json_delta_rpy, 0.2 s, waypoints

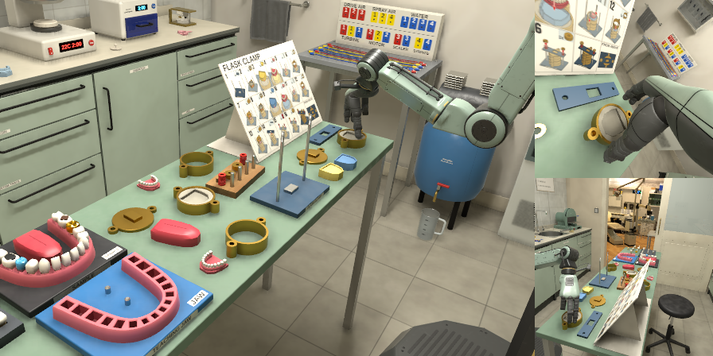R 588 -30 911, -8 -8 -99, 72 -70 0, 114, tips 20 -10 148, 30 123 150, 8 123 149, -13 48 79. Base. Camera -174 1236 1489, 58 -66 -48, -73 -69 6

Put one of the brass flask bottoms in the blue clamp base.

{"arm": {"position": {"x": 1.3, "y": 0.1, "z": -21.9}, "index": {"index_x": -0.1, "index_y": 0.0, "index_z": 0.0}, "middle": {"middle_x": 0.0, "middle_y": -0.1, "middle_z": 0.0}, "ring": {"ring_x": 0.0, "ring_y": 0.0, "ring_z": -0.1}}}
